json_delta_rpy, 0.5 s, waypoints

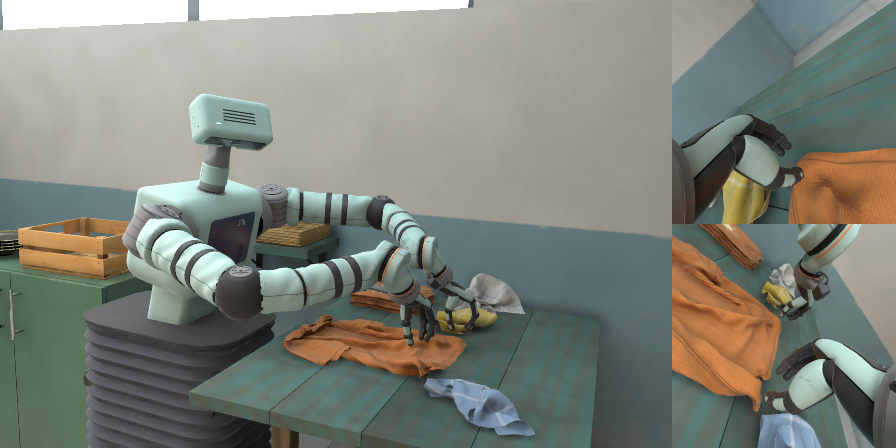R 606 -32 887, 5 3 -100, 38 92 5, 27, tips 13 20 104, 17 59 105, 3 60 105. L 646 195 851, 0 0 -100, -82 -57 0, 27, tips 13 -20 104, 18 -59 105, 3 -60 105. Base. Camera 943 -1232 1324, -40 90 -16, 91 41 3

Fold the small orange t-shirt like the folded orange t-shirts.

{"right": {"position": {"x": 14.0, "y": -4.6, "z": -44.3}, "rotation": {"roll": -3.2, "pitch": -0.7, "yaw": 12.4}, "grip": 0.37, "thumb": {"thumb_x": -0.1, "thumb_y": -2.0, "thumb_z": -0.2}, "index": {"index_x": 0.0, "index_y": 2.1, "index_z": -0.2}, "middle": {"middle_x": 0.0, "middle_y": 0.5, "middle_z": 0.5}}, "left": {"position": {"x": -0.5, "y": 0.3, "z": -18.6}, "grip": 0.36, "thumb": {"thumb_x": -0.1, "thumb_y": 2.1, "thumb_z": 0.2}, "index": {"index_x": 0.8, "index_y": -1.0, "index_z": 0.5}, "middle": {"middle_x": 0.0, "middle_y": 0.1, "middle_z": 0.0}}, "base": {"forward": -0.1, "left": -0.1, "turn_left": 0.0}}
